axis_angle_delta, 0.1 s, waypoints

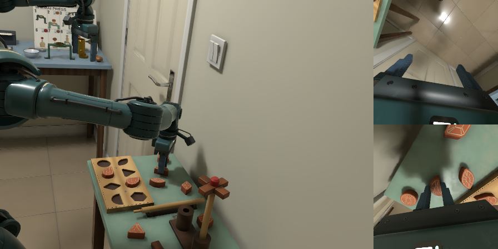R 518 -313 827, 0 0 -100, -87 -49 0, 26. L 513 165 1093, 0 0 -100, 0 100 0, 110. Base. Camera -249 -979 1465, 72 56 -42, 66 -74 15

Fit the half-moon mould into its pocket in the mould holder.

right position: -0.3 -0.1 1.8; rotation: -0.18 -0.80 -0.57 0.6; gripper: 2.1
left position: 0.0 0.0 0.0
